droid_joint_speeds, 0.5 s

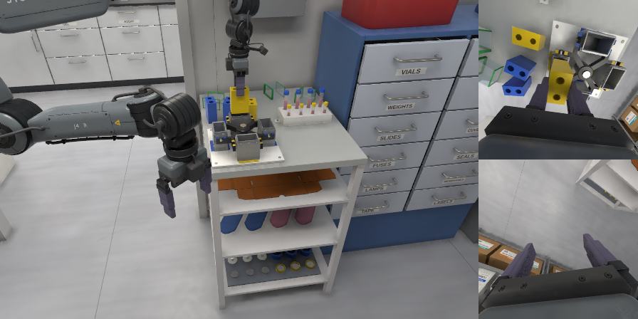R joints 20 -7 -42 82 36 -104 6, 463 14 176, 0 0 -100, 0 100 0, 94. L joints 45 105 -95 123 -42 -14 -28, 175 503 185, -1 -1 -100, 77 -63 0, 36. Torso joints 651. Base. Camera 915 -310 679, -54 60 -59, 74 67 -1

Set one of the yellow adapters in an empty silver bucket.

[0.00, 0.00, 0.00, 0.00, 0.00, 0.00, 0.00, 0.00, -0.03, -0.07, -0.03, -0.07, 0.04, -0.01, -0.01, 0.72, 0.000, 0.000, 0.000, 0.000]
